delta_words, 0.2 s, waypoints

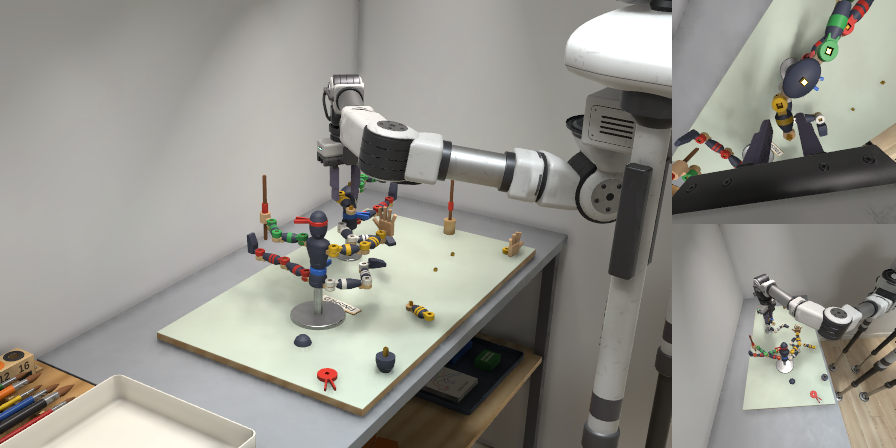R 27 671 1784, 1 100 0, 93 -1 37, 33. Base. Camera 866, 0 38 92, 100 -1 0

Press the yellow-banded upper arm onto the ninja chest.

R left 11 up 12 away 22 cw 1 close 33 B500500500
